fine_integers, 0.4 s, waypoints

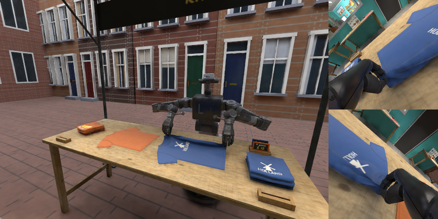R 530 -218 65, 0 0 -100, 100 0 0, 0, tips 17 44 121, 20 60 125, 5 59 125, -13 53 122, -28 55 109. L 531 213 66, 0 0 -100, -100 0 0, 0, tips 19 -47 121, 21 -61 126, 5 -56 124, -13 -53 122, -27 -55 109. Base. Camera 1614 242 545, -88 -41 -22, -42 91 0
53022,-21778,6478,22245,22171,1,12,1687,4444,12150,2029,6038,12550,471,5874,12489,-1257,5305,12169,-2806,5512,10932,53138,21338,6616,-22188,22240,77,0,1945,-4673,12097,2077,-6127,12574,508,-5628,12438,-1257,-5285,12180,-2711,-5475,10913,0,0,0

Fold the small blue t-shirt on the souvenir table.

50679,-21740,4302,22261,22189,-23,0,2086,7805,10026,1992,3499,11404,495,4661,11886,-1250,5341,12151,-2799,5508,10933,50796,21315,4538,-22200,22263,103,0,2142,-7875,9992,1977,-3495,11414,509,-4594,11914,-1258,-5278,12182,-2701,-5473,10914,-9,0,-1
